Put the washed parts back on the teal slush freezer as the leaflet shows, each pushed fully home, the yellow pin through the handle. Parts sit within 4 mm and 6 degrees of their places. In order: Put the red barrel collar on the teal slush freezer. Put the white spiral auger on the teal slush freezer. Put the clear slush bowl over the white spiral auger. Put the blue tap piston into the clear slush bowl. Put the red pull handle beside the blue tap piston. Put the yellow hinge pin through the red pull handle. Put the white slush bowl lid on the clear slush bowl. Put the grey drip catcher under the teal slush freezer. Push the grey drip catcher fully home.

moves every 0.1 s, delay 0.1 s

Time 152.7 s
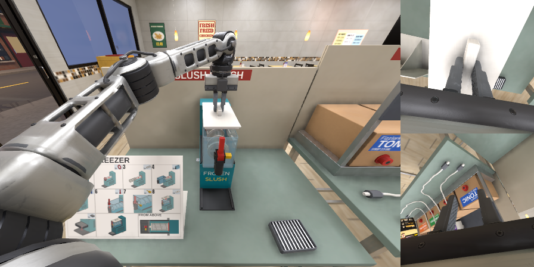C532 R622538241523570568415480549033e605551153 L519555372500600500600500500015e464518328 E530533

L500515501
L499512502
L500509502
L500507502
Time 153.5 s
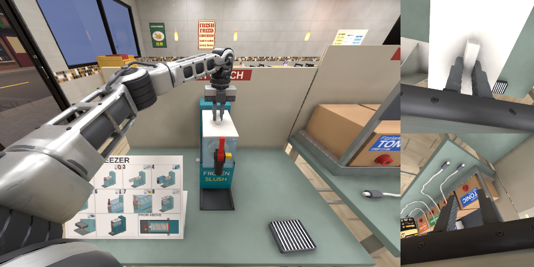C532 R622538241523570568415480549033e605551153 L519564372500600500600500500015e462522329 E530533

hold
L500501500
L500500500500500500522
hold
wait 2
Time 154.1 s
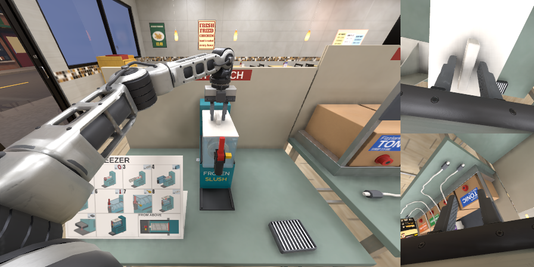C532 R622538241523570568415480549033e605551153 L519564372500600500600500500037e462522329 E530533

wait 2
R498503502498496499509 L500493500
R496508505495491497520 L500484500
R492516511491485495500 L500473500
R488524517488480493510 L498465499501500499500
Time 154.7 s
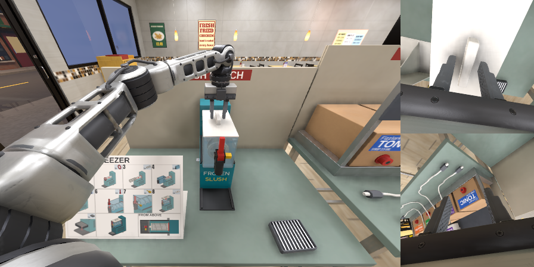C532 R621540242520572567412483544053e606550154 L519561372500600500600500500037e463521329 E530533

R485530522488476492500 L488464494505503496500
R483534524489475493509 L475470489509507493500
R482534525490476494500 L463479483511508491500
R483534525491477495508 L458488479511508491500
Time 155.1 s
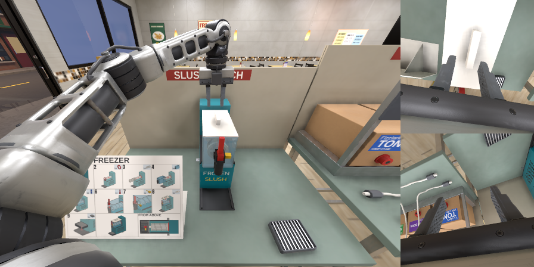C532 R615552251507581558401499514072e610544157 L514547370506600507600495494037e453515328 E530533

R483536526492476496500 L453492477512508492500
R482539527492474496508 L450493475513508492500
R480541529493473497500 L448494473513508492500
R480541530494472497508 L448495473513508492500
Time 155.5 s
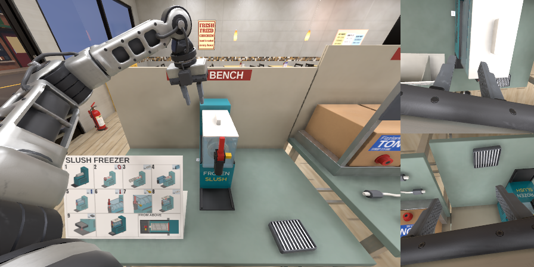C532 R608568263493588546403505477088e616535167 L494542361520595524597484481037e422520322 E530533

R480542530495472498500e514481547 L448495473513508493500
R481542530496472499509 L447496473514508493500
R481541530497472500500 L447496473515509493500
R480542529497472501505 L449496474516508493500
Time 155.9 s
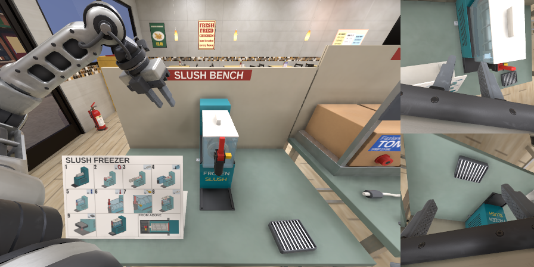C532 R599586276479592532421504438105e622528187 L472540349534585540592479466037e396530303 E530533

R481542529498472502500 L460496479514507494500e473534442
R482542529499472503500 L474498486511505496500
R483541528500472504500 L487499494507503498500
R484541526501472505500e488525551 L495500498
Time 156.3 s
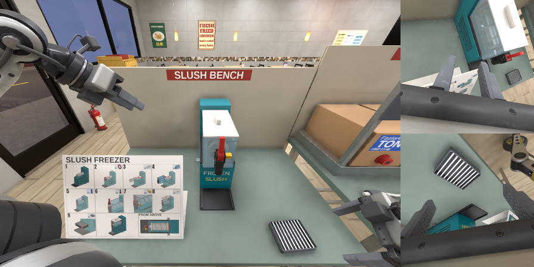C532 R591605288466592517454499411110e623531212 L455538340546571553586480452037e383544279 E530533

R485539523502473507500e485529546
R487536520503474507500e482531541
R490529514503479506500
R494521508502486504500
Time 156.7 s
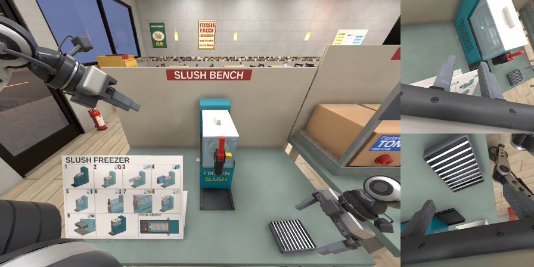C532 R584622298453588501494498400110e617544232 L453538340547570554585481451037e382545276 E530533

R498512503501493502500
hold
hold
hold
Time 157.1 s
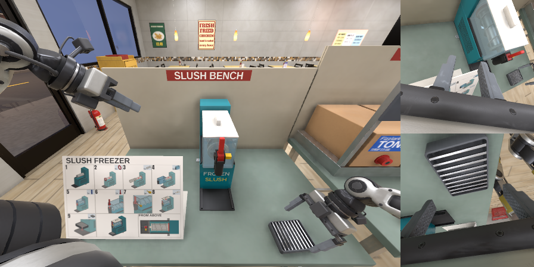C532 R582628300450586496507500400110e613550237 L453539340547570554585481451037e382545276 E530533

R500500500
R500501500
R500505500
R500511501
R500518501
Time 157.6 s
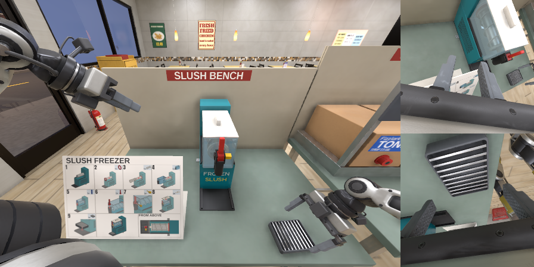C532 R582629300450587496507500400110e613550237 L453538340547570554585481451037e382545276 E530533

R500522500
R499524500
R500523500
R500518501
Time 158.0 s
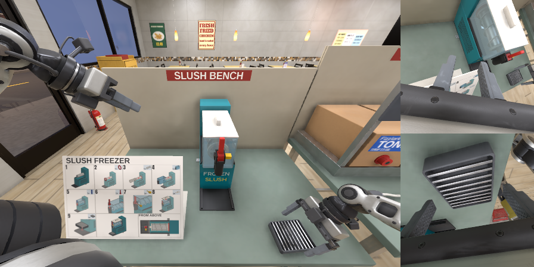C532 R582638300450586496507500400110e611556239 L453538340547570554585481451037e382545276 E530533

R500511500
R500505500e499499503
Re500497503
hold
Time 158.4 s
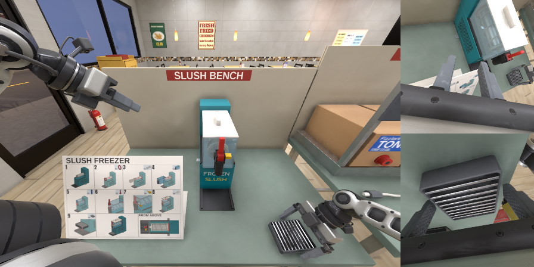C532 R582643300450586496507500400110e609559240 L453538340547570554585481451037e382545277 E530533

hold
R500500500500500500460
R500500500500500500460
R500500500500500500460
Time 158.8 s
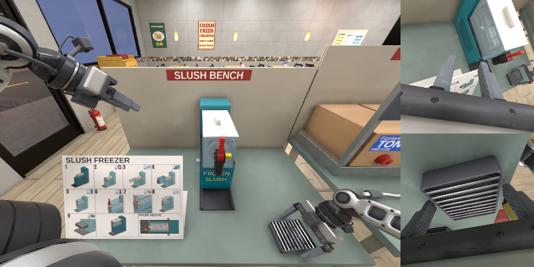C532 R582643300450587496507500400096e609558241 L453538340547570554585481451037e382545277 E530533

R500500500500500500490
R500500500500500500490
R500500500500500500490
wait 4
R500493500
R502484499
R513472496
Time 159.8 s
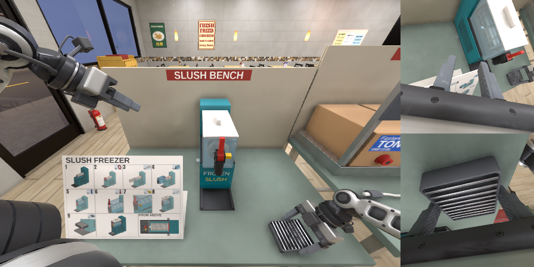C532 R582642300450587496507500400089e609558240 L453538340547570554585481451037e382545277 E530533

R522463494
R513455497500502500500
R495454503e509473493
R470467512500502501500e500480507
